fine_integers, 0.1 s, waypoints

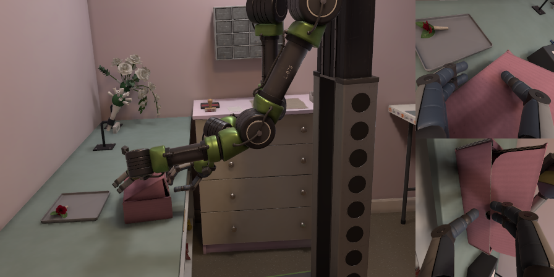R 480 13 74, 86 7 -50, 49 9 87, 20, tips 0 -18 145, 12 17 147, -12 19 147. L 636 1 98, 45 -65 -61, -70 -68 20, 57, tips 0 37 145, 12 -37 147, -12 -37 147. Base. Camera 552 1369 614, -14 -95 -27, -99 15 -5
48032,1282,7358,14827,16870,9337,1956,0,-1835,14538,1151,1732,14655,-1151,1930,14734,63624,71,9833,22935,-8415,9829,5666,0,3706,14544,1152,-3661,14662,-1151,-3678,14651,0,0,0

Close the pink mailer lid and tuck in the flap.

48336,1268,7273,14835,16891,9332,2058,0,-1790,14513,1151,1766,14706,-1151,1864,14707,63156,42,8855,23128,-8675,9711,5955,0,3998,14547,1152,-3674,14661,-1151,-3724,14611,4,-4,0
